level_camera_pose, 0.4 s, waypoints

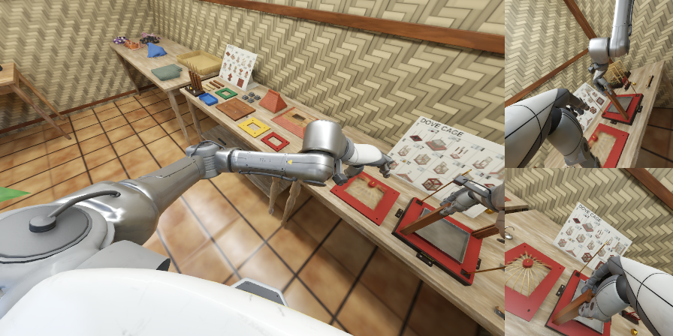R 622 498 246, -3 100 -1, 79 3 61, 19, tips 15 33 136, 26 67 136, 7 68 137, -11 81 131. L 329 407 299, 34 94 4, -93 34 -11, 104, tips 9 10 133, 25 -112 135, 6 -113 135, -11 -113 131. Base. Camera 734, 0 77 64, 100 0 0
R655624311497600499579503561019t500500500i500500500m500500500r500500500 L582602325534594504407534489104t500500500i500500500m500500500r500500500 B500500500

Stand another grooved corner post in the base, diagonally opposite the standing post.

R655625311497600500573502568004t504519495i498491498m499491497
